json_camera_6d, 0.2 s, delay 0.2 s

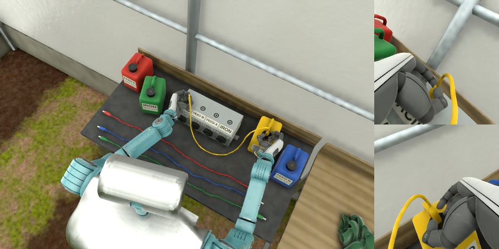R 344 36 1476, -22 -60 77, 97 -23 9, 15, tips 17 26 107, 17 68 108, 6 44 74. L 23 -124 1574, 86 -21 47, 42 82 -39, 0, tips 20 -39 103, 19 -53 107, 6 -45 63. Base. Camera 2305, 3 -45 -89
{"right": {"position": [0.344, 0.036, 1.476], "rotation": [-0.123, -0.765, -0.632, 0.969, -0.231, 0.092], "gripper": 0.015, "thumb": [0.017, 0.026, 0.107], "index": [0.017, 0.068, 0.108], "middle": [0.006, 0.044, 0.074]}, "left": {"position": [0.023, -0.124, 1.574], "rotation": [0.300, -0.527, -0.795, 0.415, 0.823, -0.388], "gripper": 0.000, "thumb": [0.020, -0.039, 0.103], "index": [0.019, -0.053, 0.107], "middle": [0.006, -0.045, 0.063]}, "base": [0.000, 0.000, 0.000]}

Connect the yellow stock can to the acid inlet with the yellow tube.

{"right": {"position": [0.344, 0.034, 1.478], "rotation": [-0.123, -0.767, -0.630, 0.969, -0.231, 0.092], "gripper": 0.015, "thumb": [0.017, 0.026, 0.107], "index": [0.017, 0.068, 0.108], "middle": [0.006, 0.044, 0.074]}, "left": {"position": [0.021, -0.115, 1.594], "rotation": [0.307, -0.545, -0.780, 0.423, 0.813, -0.401], "gripper": 0.000, "thumb": [0.022, -0.063, 0.087], "index": [0.025, -0.029, 0.086], "middle": [0.006, -0.045, 0.062]}, "base": [0.000, 0.000, 0.000]}
